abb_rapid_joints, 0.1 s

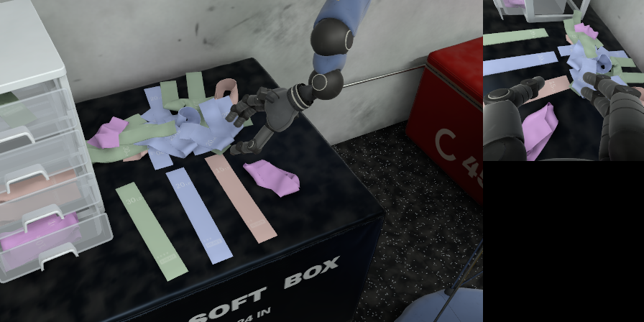R joints 94 39 -125 123 -29 -56 -146, 773 -107 118, 73 16 -66, 35 -92 17, 69, tips 0 -46 177, 15 45 178, -15 45 178. Torso joints 565. Camera 444 785 968, 24 -67 -71, -94 -34 0
MoveAbsJ [94.5,38.9,-124.7,122.6,-29.1,-55.9,-146.0], vmax, fine, tool0;
g_MoveTo 69.0;
Set_thumb [0.0,-46.5,176.7];
Set_index [15.2,44.8,178.4];
Set_middle [-15.2,45.2,178.2];
Set_torso [565.5];

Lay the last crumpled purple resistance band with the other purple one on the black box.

MoveAbsJ [94.7,38.3,-123.9,116.8,-28.1,-51.8,-147.4], vmax, fine, tool0;
g_MoveTo 69.4;
Set_thumb [0.0,-47.0,176.2];
Set_index [15.2,45.1,178.4];
Set_middle [-15.2,45.7,178.0];
